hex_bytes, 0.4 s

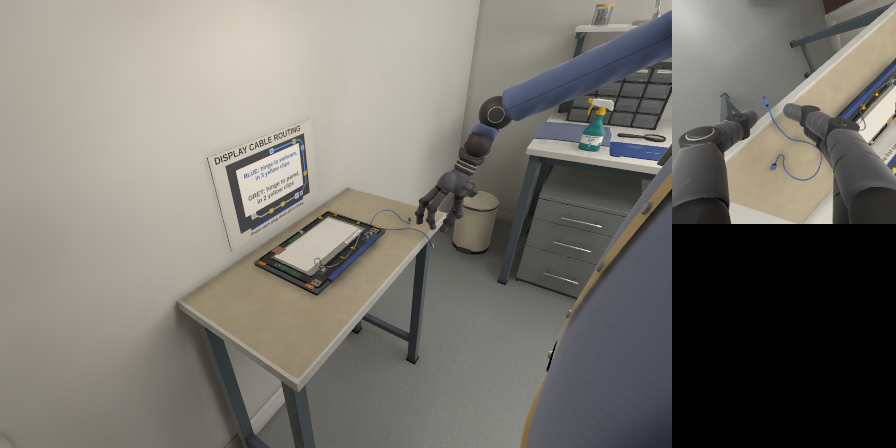R 279 586 934, -43 89 -15, -85 -46 -25, 49, tips 0 -47 180, 15 8 176, -15 39 182. Base. Camera 1468, -3 52 85, 100 5 0

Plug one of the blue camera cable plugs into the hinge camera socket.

800800800800800800A108008337E98008008008009577D2800800800
